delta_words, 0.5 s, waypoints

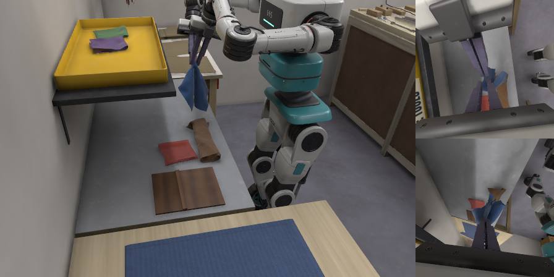R -53 486 1274, 1 74 -67, 97 17 20, 3. L -44 471 1236, -33 94 8, 93 31 20, 15. Base. Camera 756, 1 56 83, 100 -1 0

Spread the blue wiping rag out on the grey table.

R right 0 open 3 L right 0 tipaway 0 open 15 B500500500
